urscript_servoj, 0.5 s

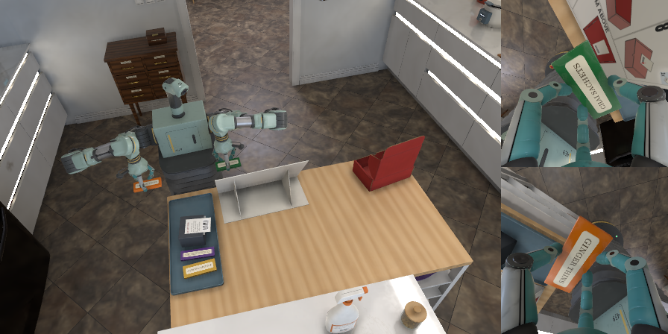R joints 116 50 -79 128 -103 128 37, 330 -216 166, 0 1 -100, -100 0 0, 48, tips 0 -45 147, 19 17 144, -19 17 144. L joints 117 45 -78 129 -100 126 45, 318 184 175, 0 0 -100, 100 0 0, 52, tips 0 47 147, 22 -17 144, -22 -17 144. Torso joints 245. Base. Camera 1531 124 1370, -69 10 -72, 22 97 -8
servoj([2.0213, 0.8746, -1.3806, 2.2343, -1.8059, 2.2396, 0.6491]) # right
rq_move(169) # right
set_thumb([0.000, -0.045, 0.147]) # right
set_index([0.019, 0.017, 0.144]) # right
set_middle([-0.019, 0.017, 0.144]) # right
servoj([2.0406, 0.7872, -1.3558, 2.2465, -1.7392, 2.2005, 0.7788]) # left
rq_move(161) # left
set_thumb([0.000, 0.047, 0.147]) # left
set_index([0.022, -0.017, 0.144]) # left
set_middle([-0.022, -0.017, 0.144]) # left
set_torso([0.245])
set_base([0.000, 0.000, 0.0000])

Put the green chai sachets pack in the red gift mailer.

servoj([2.0221, 0.8809, -1.3815, 2.2356, -1.8066, 2.2402, 0.6447]) # right
rq_move(196) # right
set_thumb([0.000, -0.017, 0.140]) # right
set_index([0.019, -0.001, 0.140]) # right
set_middle([-0.020, 0.000, 0.141]) # right
servoj([2.0408, 0.7808, -1.3542, 2.2453, -1.7381, 2.2001, 0.7837]) # left
rq_move(189) # left
set_thumb([0.000, 0.018, 0.140]) # left
set_index([0.025, 0.002, 0.141]) # left
set_middle([-0.026, 0.000, 0.142]) # left
set_base([0.000, 0.136, 0.0148])
